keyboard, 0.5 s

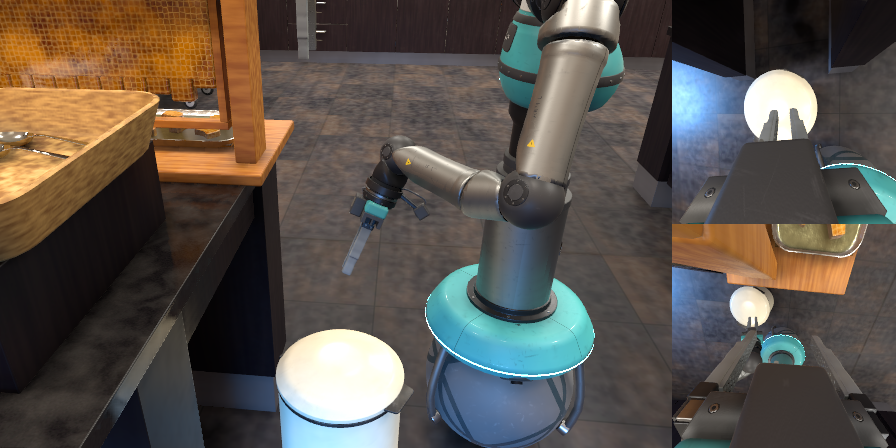R -52 187 1031, 0 100 0, 11 0 99, 80. L 22 559 882, -39 91 -17, 4 20 98, 16. Camera 1116, 0 47 88, 100 0 0

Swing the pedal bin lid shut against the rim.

L> d13 r66 w6 z53
